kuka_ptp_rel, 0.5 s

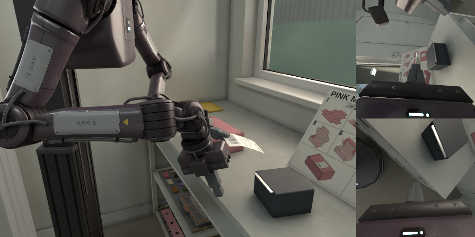R joints -31 13 11 124 -44 -66 -25, 358 -260 100, 37 0 -93, 87 -34 35, 0. L joints 26 25 -102 98 57 -14 -61, 400 -99 174, 81 -58 -11, -9 6 -99, 0. Torso joints 840. Base. Camera 267 -810 477, 0 95 -32, 100 -1 -3

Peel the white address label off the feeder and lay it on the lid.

R: PTP_REL {A1 -0.10, A2 -0.05, A3 0.10, A4 0.12, A5 -0.09, A6 0.04, A7 0.02}
L: PTP_REL {A1 6.08, A2 17.40, A3 -0.68, A4 9.99, A5 -4.00, A6 3.26, A7 7.70}
L: GRIP(0.5)
